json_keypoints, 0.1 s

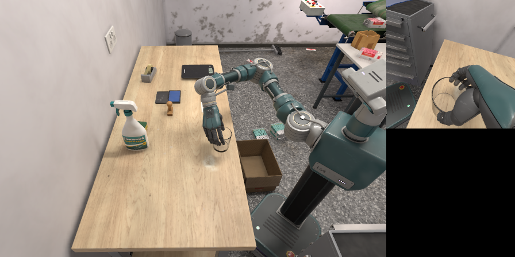R 238 -400 104, -23 32 -92, 80 59 0, 70, tips 15 5 125, 21 91 125, 4 91 125, -12 85 122, -27 87 110. Camera 780 -41 799, -50 -49 -72, -70 71 0
{"arm": {"points": [265.9, -438.7, 214.6, 201.7, -427.2, 104.2, 274.3, -373.6, 104.5], "thumb": [15.1, 5.5, 124.5], "index": [21.0, 90.7, 125.1], "middle": [3.9, 90.8, 125.2], "ring": [-12.3, 85.5, 121.6], "little": [-27.5, 87.5, 109.6]}}

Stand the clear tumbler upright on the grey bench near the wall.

{"arm": {"points": [305.0, -451.8, 226.2, 251.5, -423.7, 115.8, 320.6, -393.0, 116.1], "thumb": [17.1, 35.3, 121.2], "index": [20.8, 72.8, 124.5], "middle": [4.1, 81.7, 124.3], "ring": [-12.4, 85.7, 121.6]}}
